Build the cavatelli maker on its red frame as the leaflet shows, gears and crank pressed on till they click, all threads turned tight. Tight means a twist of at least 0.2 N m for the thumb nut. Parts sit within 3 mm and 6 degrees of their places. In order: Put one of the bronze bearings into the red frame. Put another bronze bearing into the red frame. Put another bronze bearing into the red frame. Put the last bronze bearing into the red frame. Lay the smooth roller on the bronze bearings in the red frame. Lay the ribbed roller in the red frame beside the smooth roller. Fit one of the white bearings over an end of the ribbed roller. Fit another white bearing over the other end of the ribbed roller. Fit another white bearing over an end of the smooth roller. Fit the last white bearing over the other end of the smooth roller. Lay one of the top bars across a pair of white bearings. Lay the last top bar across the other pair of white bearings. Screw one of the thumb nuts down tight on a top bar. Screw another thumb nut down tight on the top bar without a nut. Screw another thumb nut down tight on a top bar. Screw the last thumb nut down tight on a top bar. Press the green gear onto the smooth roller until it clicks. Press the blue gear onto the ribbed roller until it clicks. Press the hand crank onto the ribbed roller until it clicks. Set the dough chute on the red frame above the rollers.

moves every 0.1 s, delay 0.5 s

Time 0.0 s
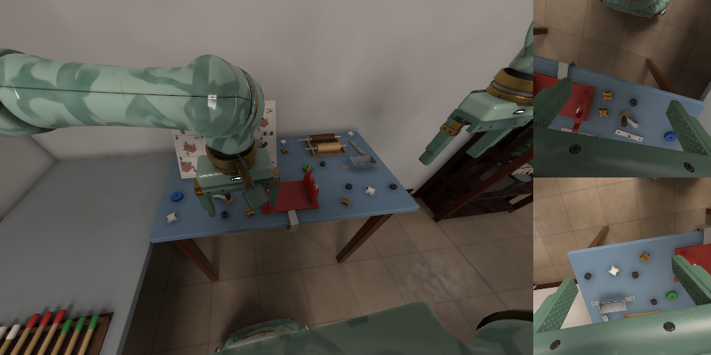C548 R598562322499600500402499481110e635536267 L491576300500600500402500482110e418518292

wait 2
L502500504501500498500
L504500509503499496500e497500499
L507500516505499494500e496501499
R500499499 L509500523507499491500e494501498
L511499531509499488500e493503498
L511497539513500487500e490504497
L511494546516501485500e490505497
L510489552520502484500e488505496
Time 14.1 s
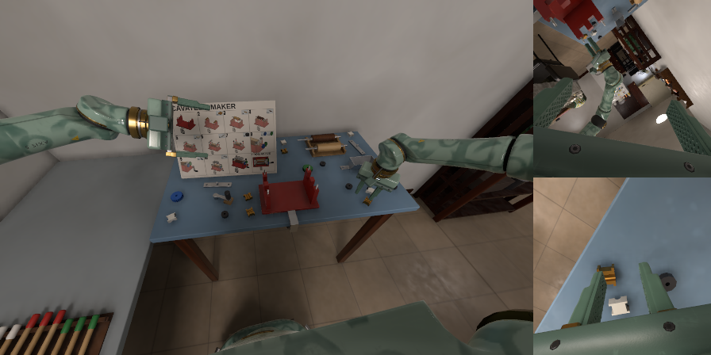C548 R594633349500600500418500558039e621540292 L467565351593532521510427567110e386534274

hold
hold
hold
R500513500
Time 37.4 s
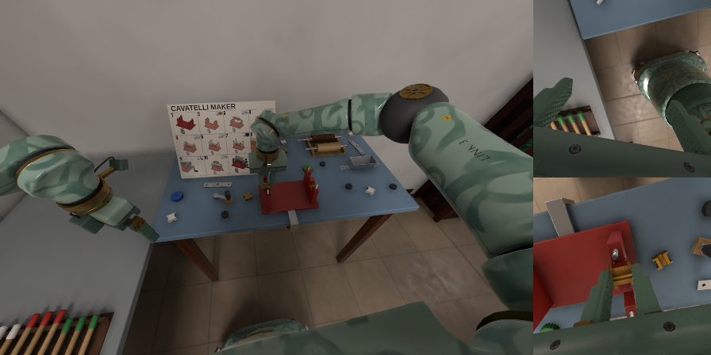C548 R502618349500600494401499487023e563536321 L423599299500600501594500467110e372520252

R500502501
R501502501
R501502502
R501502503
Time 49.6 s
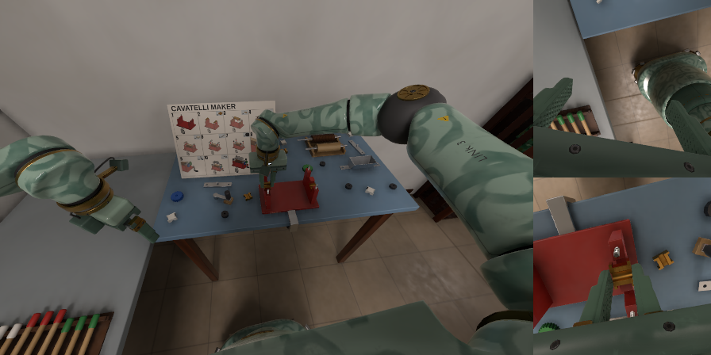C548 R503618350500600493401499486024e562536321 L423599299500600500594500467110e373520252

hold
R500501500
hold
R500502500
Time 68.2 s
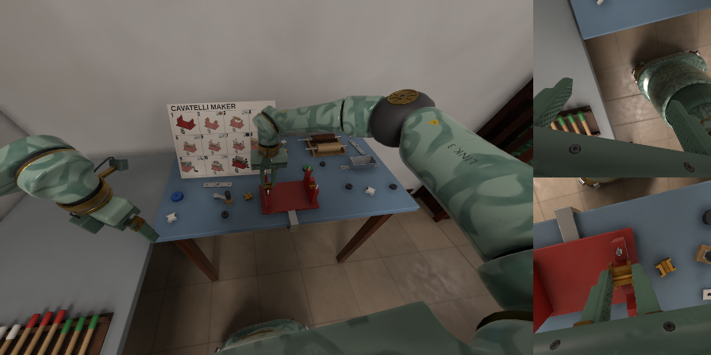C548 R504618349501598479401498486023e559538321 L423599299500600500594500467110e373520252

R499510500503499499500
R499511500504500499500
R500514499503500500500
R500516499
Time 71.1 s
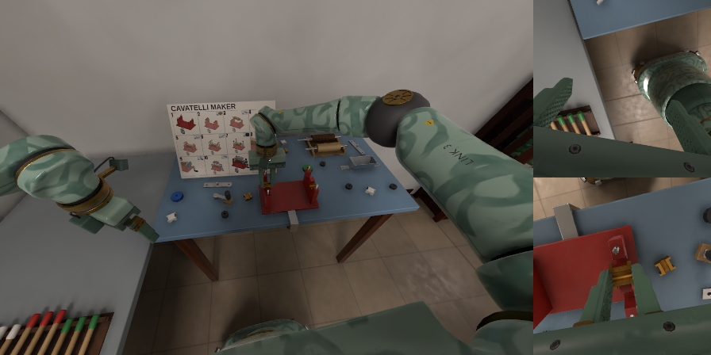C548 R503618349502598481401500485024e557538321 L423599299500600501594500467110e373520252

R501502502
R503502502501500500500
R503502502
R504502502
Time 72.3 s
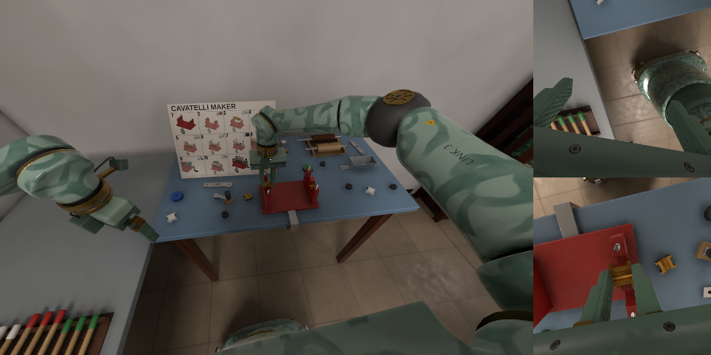C548 R503618350502598482401500485024e558538321 L423599299500600500594500467110e373520252

R498502498
R497502498
hold
R498502499
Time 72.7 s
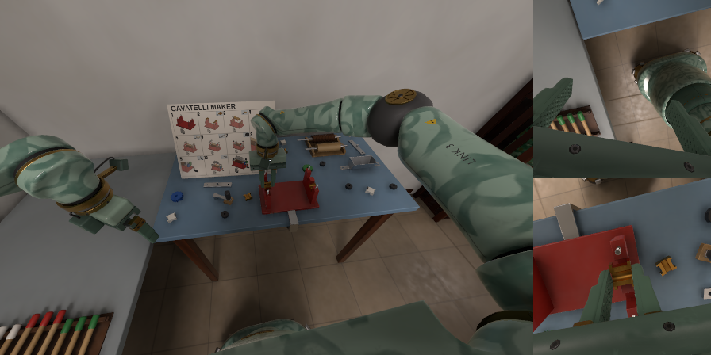C548 R503618349502598482401500485024e558538321 L423599299500600500594500467110e373520252

R498502500
R498502501
R497502501
R496502502
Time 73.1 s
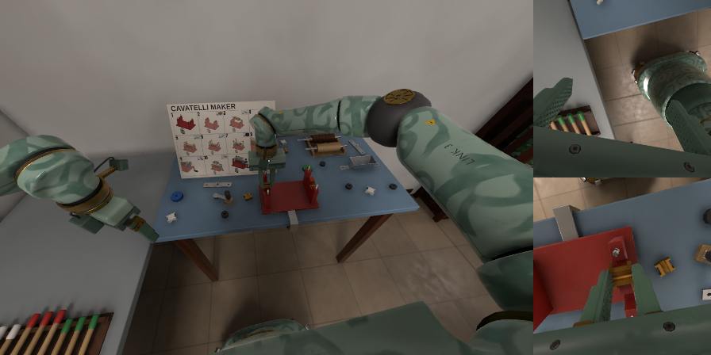C548 R502618349503598482401500486024e558538321 L423599299500600501594500467110e373520252

R496501503
R497502503
hold
R502502500
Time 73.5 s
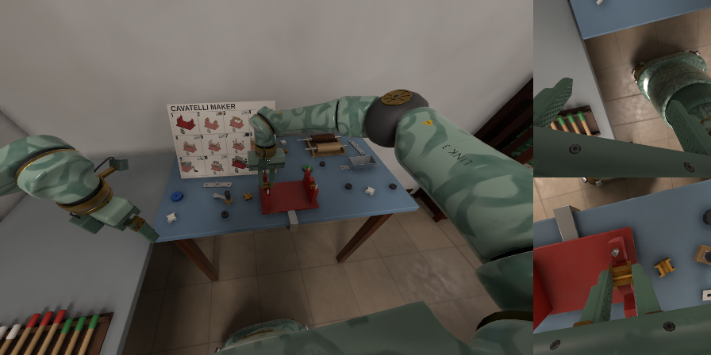C548 R502618349503598481401500485024e557538321 L423599299500600501594500467110e372520252

R502502500500499500500
hold
hold
hold
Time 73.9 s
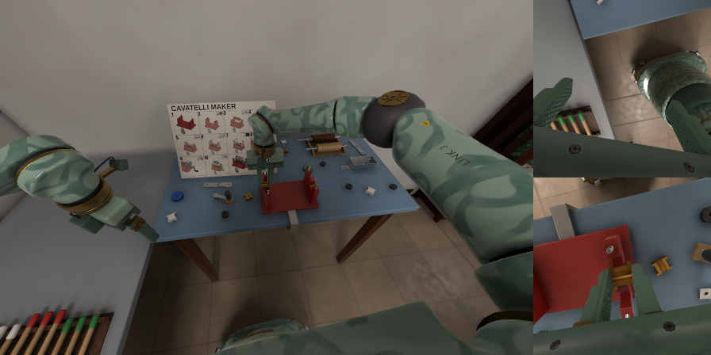C548 R501618350503598481401500485024e556538321 L423599299500600501594500467110e373520252

R502502501
R502502502
R502502502
R502502502
R502502502
R503502502
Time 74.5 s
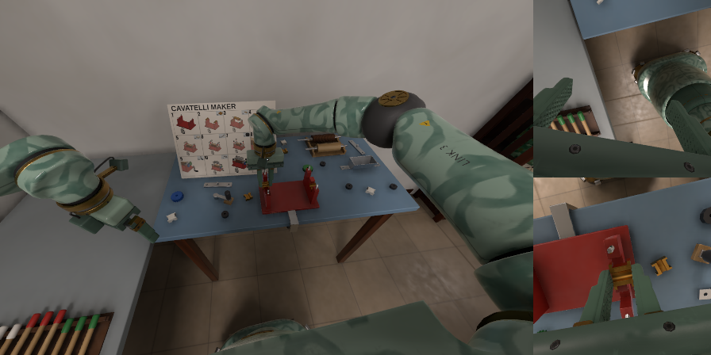C548 R501618350502598481401500484024e556538321 L423599299500600501594500467110e373520252

hold
R503502500
hold
R503502500
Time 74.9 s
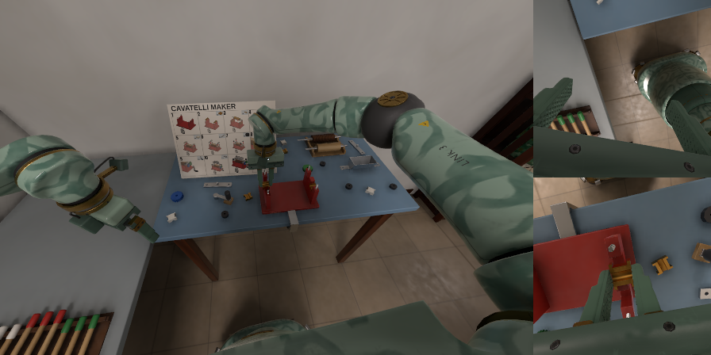C548 R502618350503598481401500485024e556539321 L423599299500600501594500467110e373520252

R503502499
R503502498
R503502497
hold
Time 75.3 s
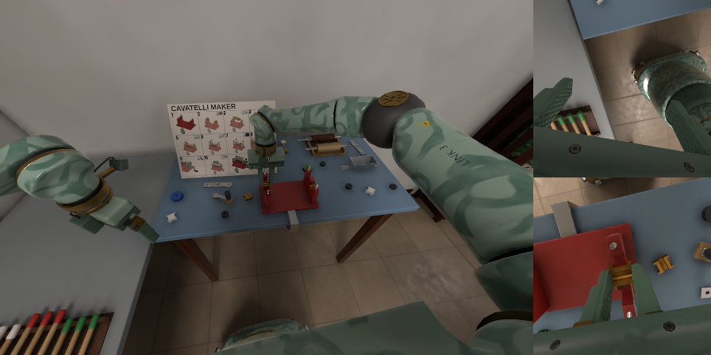C548 R502618350503598481401500485024e556538321 L423599299500600501594500467110e373520252

R500502498
R500502497
hold
R500502497
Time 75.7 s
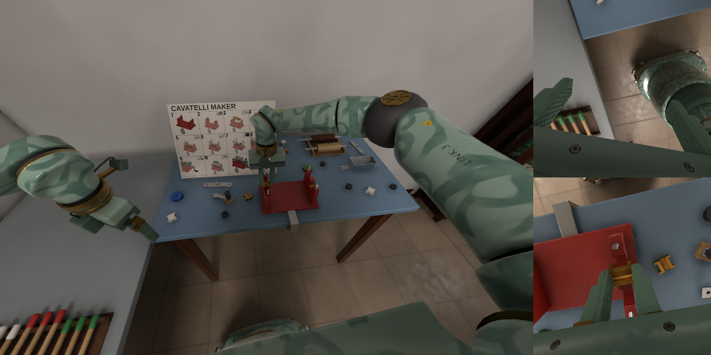C548 R503618350502598482401500484024e557538321 L423599299500600500594500467110e373520252

R499502497
R498502497
R499502497
R499502498
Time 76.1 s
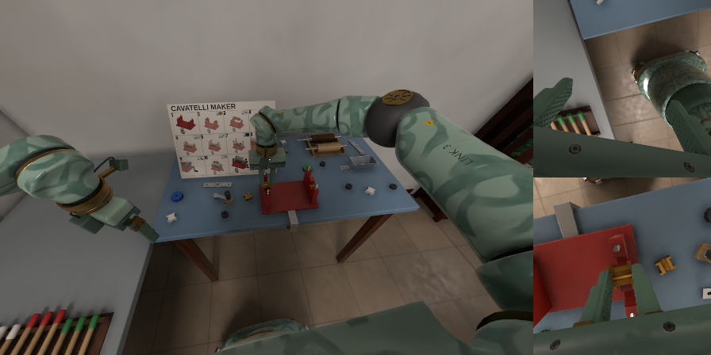C548 R503618350503598482401500485024e557538321 L423599299500600500594500467110e373520252

R498502498
hold
R498502499
R498502499
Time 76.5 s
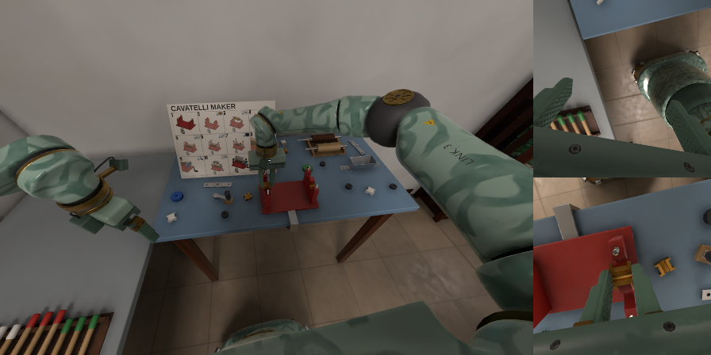C548 R502618349503598482401500485024e557538321 L423599299500600501594500467110e373520252

R498502499
R498502499 L500500500
R498502500
R499502501
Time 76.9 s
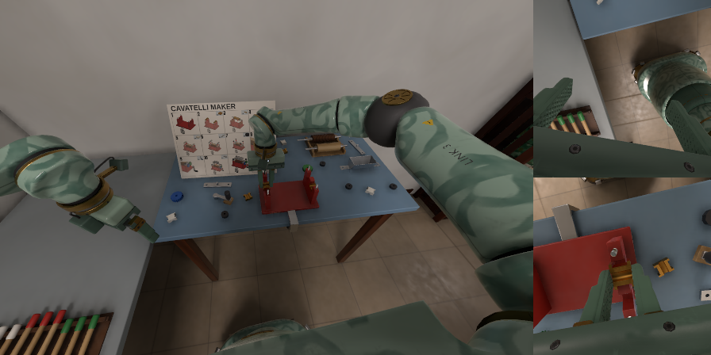C548 R502618349503598482401500485024e557538321 L423599299500600500594500467110e372520252

R500502502
R500501502
R500502503
R501502503
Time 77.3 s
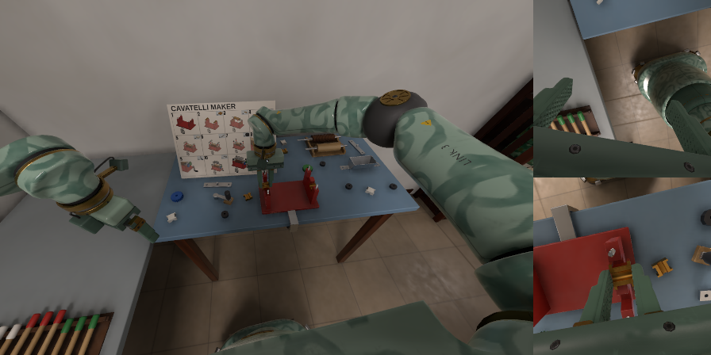C548 R501618349503598482401500485024e556538321 L423599299500600501594500467110e373520252

R502502502
R502502502
R503502503
R503502502
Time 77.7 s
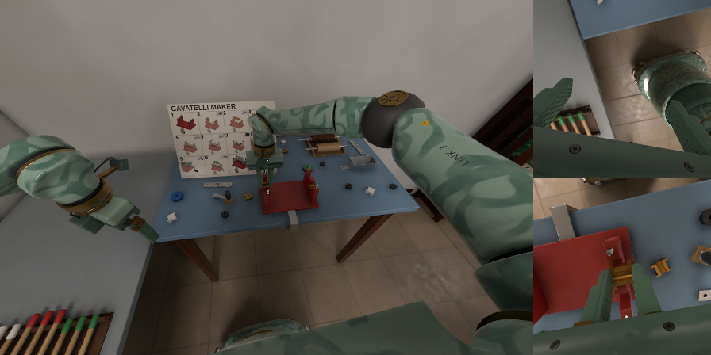C548 R501618349503598481401500485024e556538321 L423599299500600501594500467110e373520252

R503502501
R503502501
hold
R503502500
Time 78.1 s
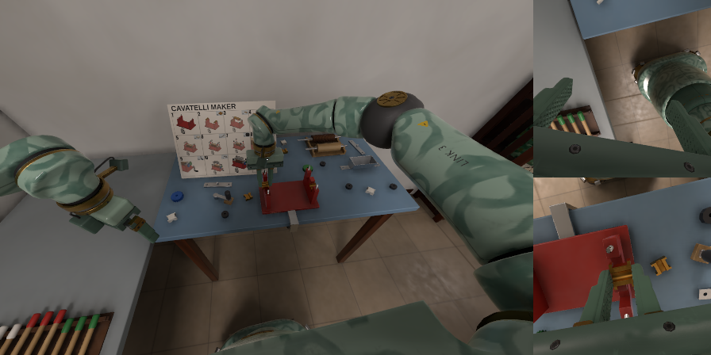C548 R501618350503598481401500485024e555539321 L423599299500600501594500467110e373520252

R504502500
R504502499
R502502498
R501502498
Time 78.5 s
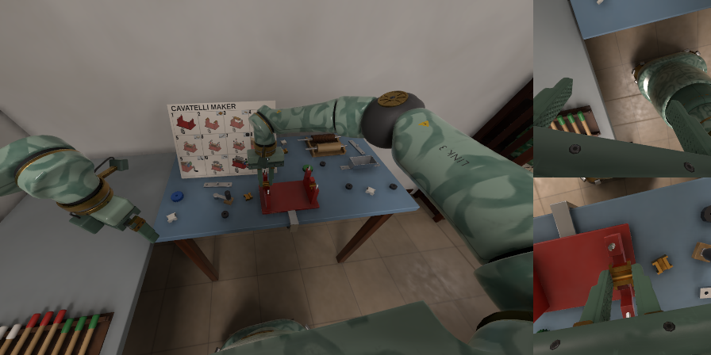C548 R502618350503598481401500485024e556539321 L423599299500600501594500467110e373520252

R501502497
R500502496
R499502496
R498502497
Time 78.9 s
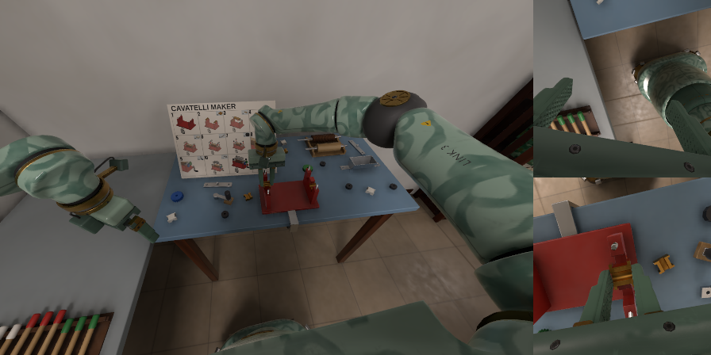C548 R503618350502598482401500485024e557538321 L423599299500600501594500467110e373520252

R498502499
R498502500500501500500
R499502500500502500500
hold
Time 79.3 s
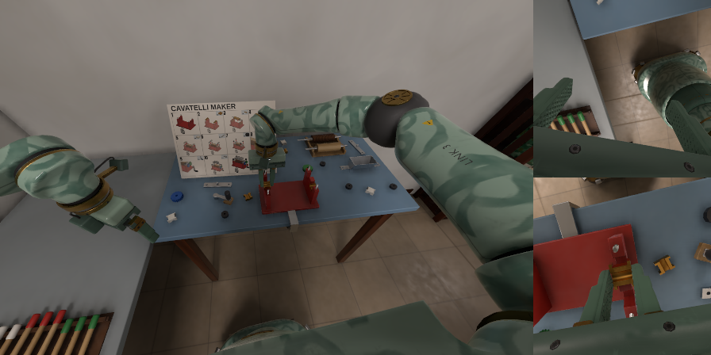C548 R503618350503598482401500485024e557538321 L423599299500600500594500467110e373520252

R500502500500498500500
R500502501500496500500
hold
R501502500501502500500
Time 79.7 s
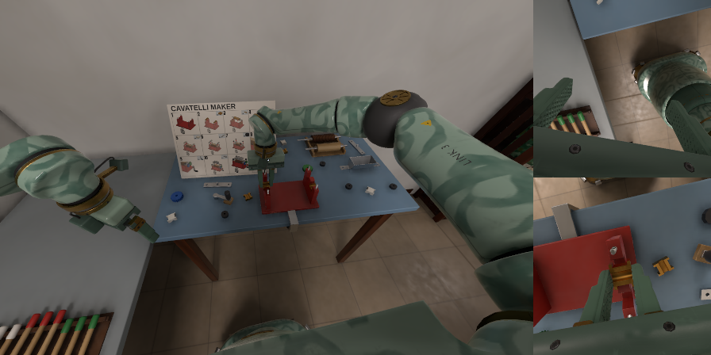C548 R502618349503598482401500485024e557538321 L423599299500600501594500467110e373520252

R501502501501504500500
hold
R502502501500499500500
R502502501500497500500
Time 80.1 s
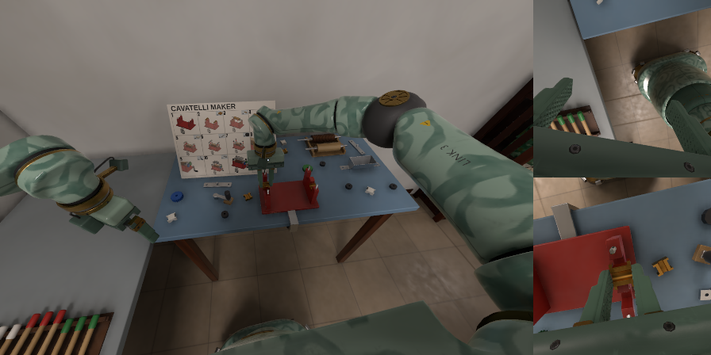C548 R502618350503598481401500483024e556538321 L423599299500600501594500467110e373520252

R502502501500497500500
R502502500501500500500
R502502500501503500500
R502502500500504500500
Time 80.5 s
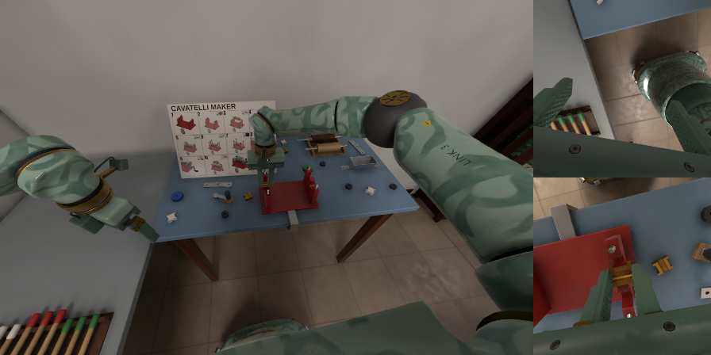C548 R502618350502598482401500486024e557538321 L423599299500600501594500467110e373520252

R502502499500500500500
R501502499500497500500
R501502498500497499500
R500502498
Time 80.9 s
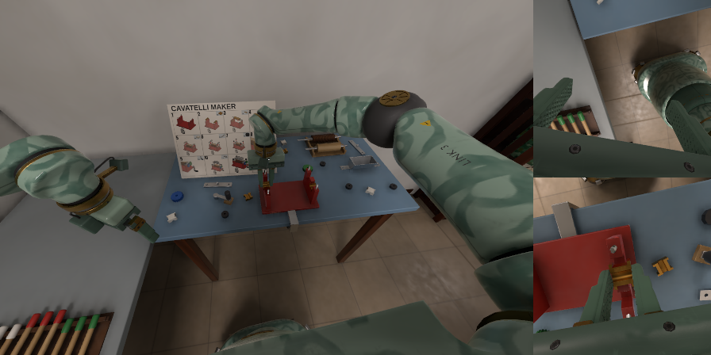C548 R502618350503598482401499484024e557538321 L423599299500600501594500467110e373520252

R499502499500502500500
R498502499500504500500
R499502498500502500500
R499502499500498500500
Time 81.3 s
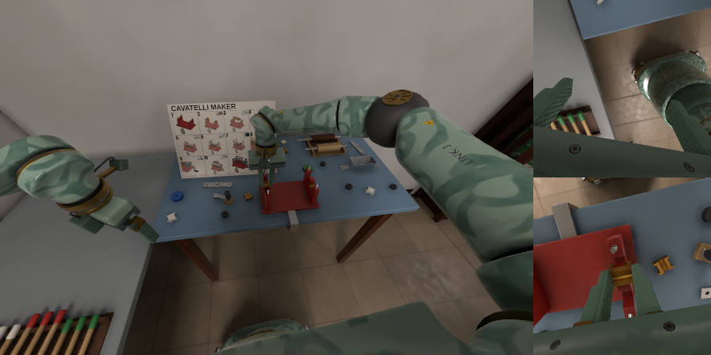C548 R502618350502598482401499484024e557538321 L423599299500600501594500467110e373520252

R499502500499496500500
R499502501
R500502501500502500500
R501501501501504500500
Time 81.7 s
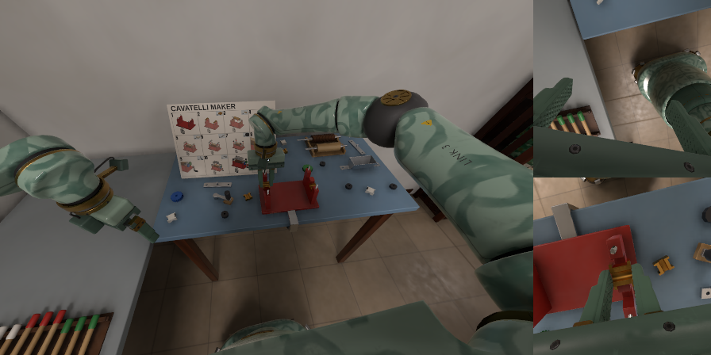C548 R502618350503598482401500486024e557538321 L423599299500600501594500467110e372520252

R502502501
R503502501500499500500
R504502501500496500500
hold
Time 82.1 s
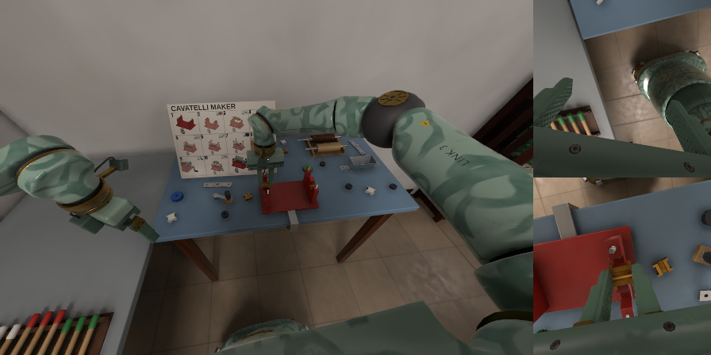C548 R502618350503598481401500483024e556538321 L423599299500600501594500467110e373520252

R503502500501501500500
R503502499501504500500
R502502498
R500502498500499500500
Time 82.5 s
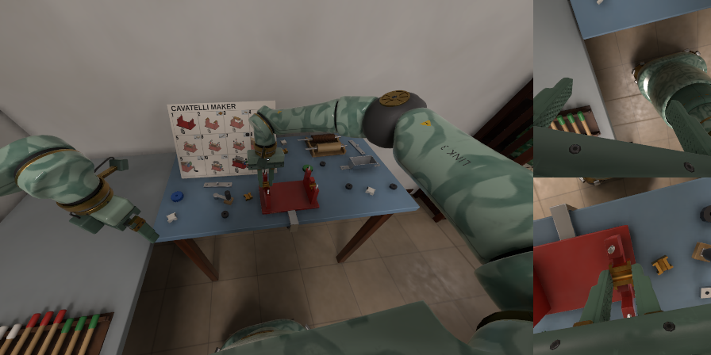C548 R502618350502598481401500486024e556538321 L423599299500600501594500467110e373520252

R499502498499497500500
R498502498499497500500
R497502498500500500500
R497502498500503500500
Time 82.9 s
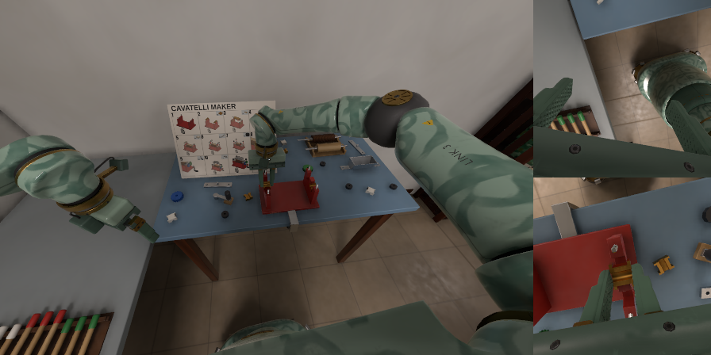C548 R503618350502598482401500486024e558538321 L423599299500600501594500467110e373520252

R498502499500503500500
R499502500500500500500
R499502501500497500500
R500502501500497500500
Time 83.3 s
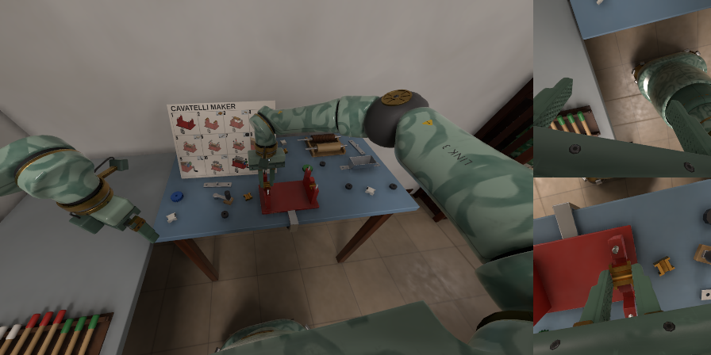C548 R502618349503598482401500483024e557538321 L423599299500600501594500467110e373520252

R500502502
R501502502500502500500
R502502502500504500500
R503502502501502500500
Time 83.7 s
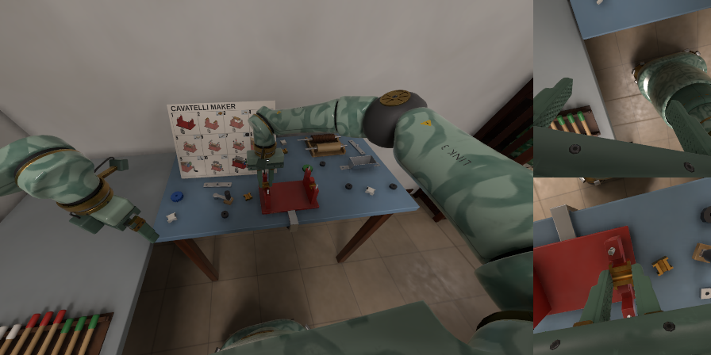C548 R501618349503598482401500486024e556538321 L423599299500600501594500467110e373520252

R503502502501498500500
R504502501501496500500
R504502501500498500500
R503502500500502500500
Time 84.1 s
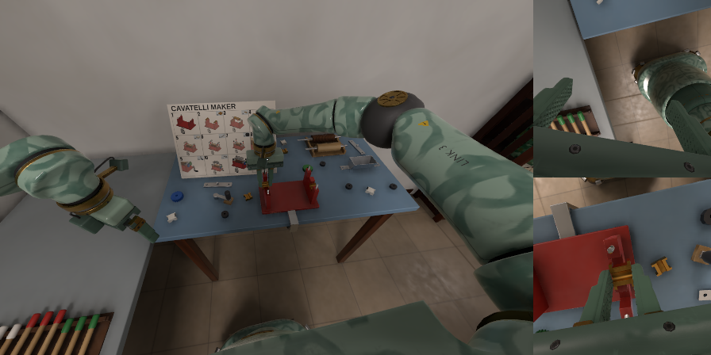C548 R501618350503598481401500484024e556539321 L423599299500600501594500467110e373520252

R502502499500504500500
R502502498
R502502498500499500500
R501502497500497500500
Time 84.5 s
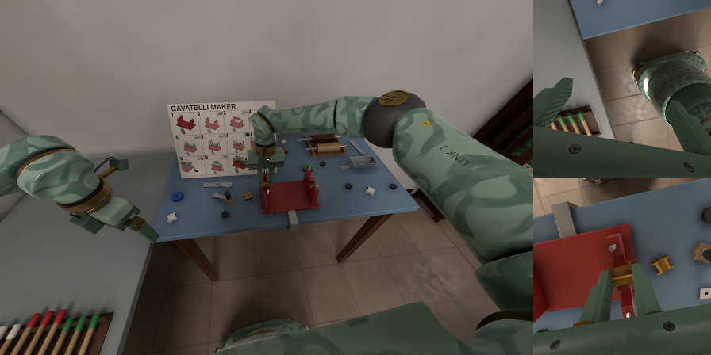C548 R502618350503598482401500483024e556538321 L423599299500600501594500467110e373520252

R501502497500497499500
R500502497500500499500
R500502498499503500500
R499502497499503500500
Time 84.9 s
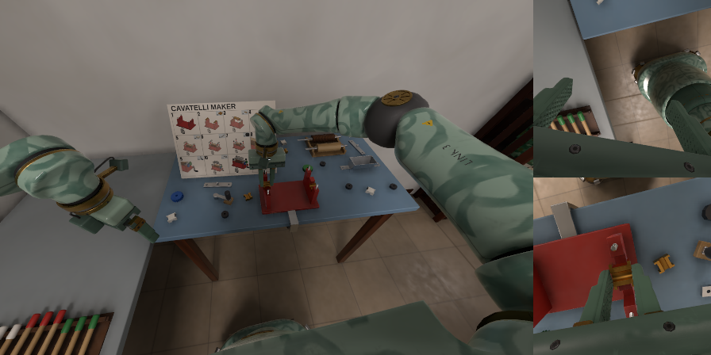C548 R503618350502598482401499486024e557538321 L423599299500600501594500467110e373520252

R499502497500500500500
R499502498500497500500
R500502499500497500500
R499502499500499500500
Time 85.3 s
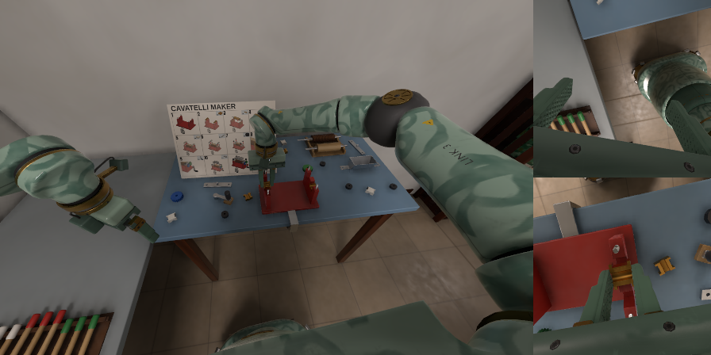C548 R503618350503598482401500484024e557538321 L423599299500600500594500467110e373520252

R498502499500502500500
R498502500500504500500
hold
hold
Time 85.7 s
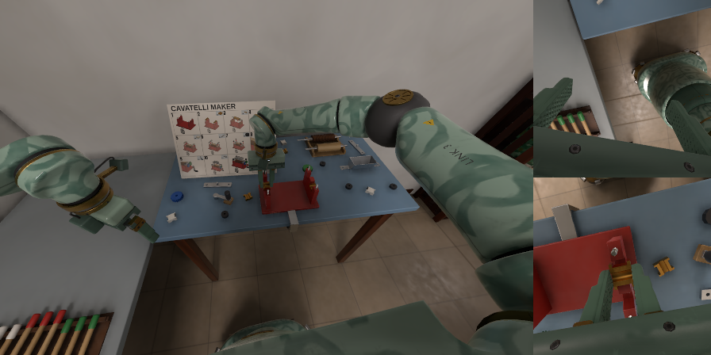C548 R502618349503598482401500484024e557538321 L423599299500600501594500467110e373520252

R503496499501498499500
R505494498502497499500
hold
R502498499501499500500
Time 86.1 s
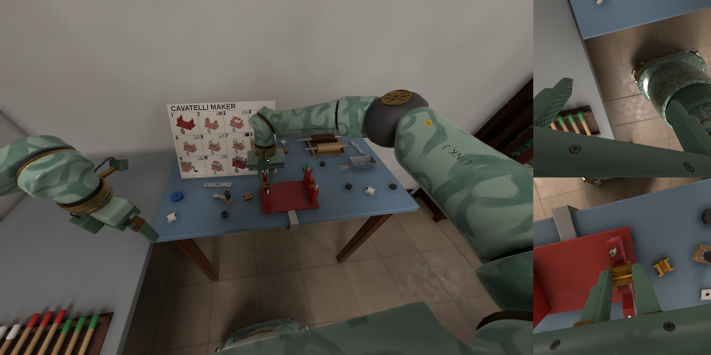C548 R502618349502598482401500486024e557538321 L423599299500600501594500467110e373520252

hold
R500499500
R500499499499500500500
R500500499493501502500
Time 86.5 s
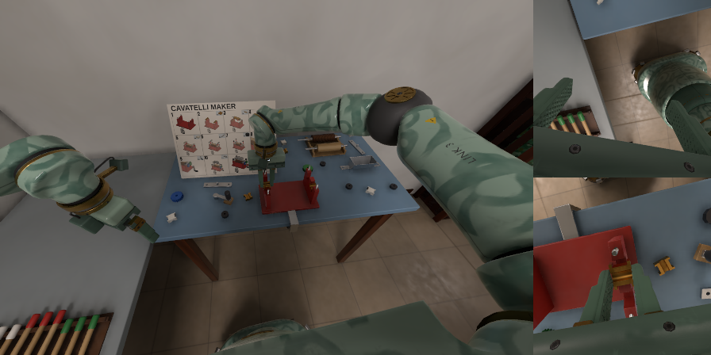C548 R503617349504599483401501485024e558537321 L423599299500600500594500467110e373520252

R501502498489502504500
R501502498491502503500
hold
hold
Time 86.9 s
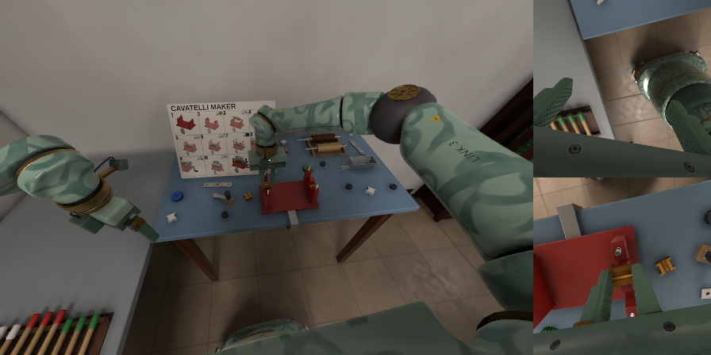C548 R503617349504599484401501484024e559536321 L423599299500600500594500467110e373520252

hold
hold
R500501500
R501503500501501499500
